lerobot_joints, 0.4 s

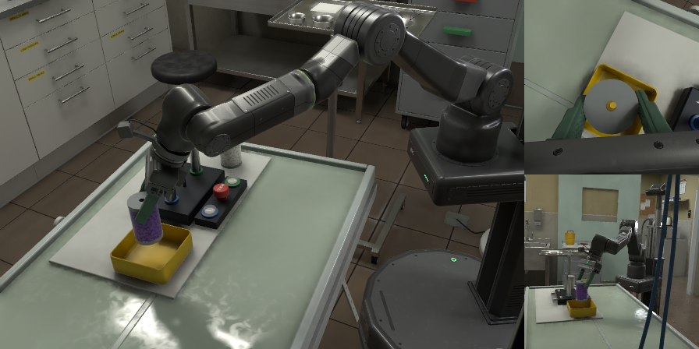R joints -30 66 30 -14 57 30, 833 325 148, 50 5 -87, 10 -100 0, 56. Torso joints 455. Camera 633 1154 783, -3 -82 -57, -100 6 -4
{"j1.pos": -30.3, "j2.pos": 66.4, "j3.pos": 30.0, "j4.pos": -14.5, "j5.pos": 56.8, "j6.pos": 29.9, "grip.pos": 51, "t1.pos": 454.8}

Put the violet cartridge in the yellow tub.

{"j1.pos": -30.4, "j2.pos": 67.7, "j3.pos": 32.2, "j4.pos": -15.7, "j5.pos": 53.4, "j6.pos": 31.2, "grip.pos": 46, "t1.pos": 454.8}
